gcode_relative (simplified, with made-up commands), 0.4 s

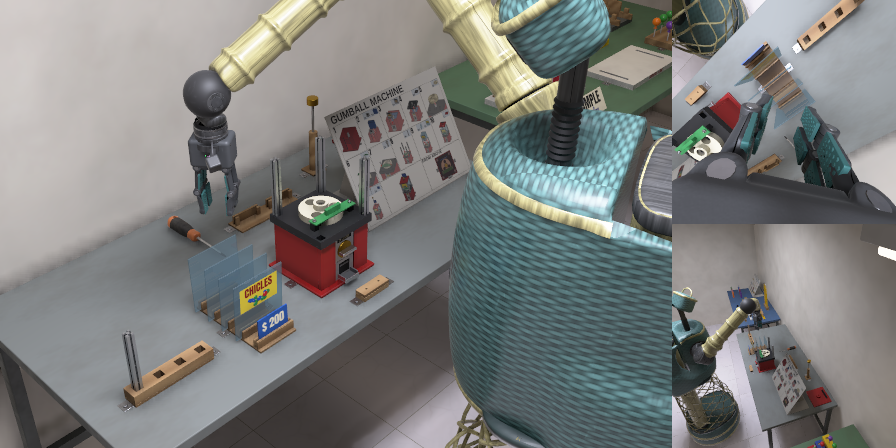R 691 0 291, -1 -1 -100, 96 29 -1, 40. Base. Camera -139 1202 1191, 36 -75 -55, -90 -43 0

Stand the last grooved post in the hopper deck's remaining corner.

G91 G1 X4.1 Y89.6 Z-26.6 A0.0 B0.1 C16.4 S40.2
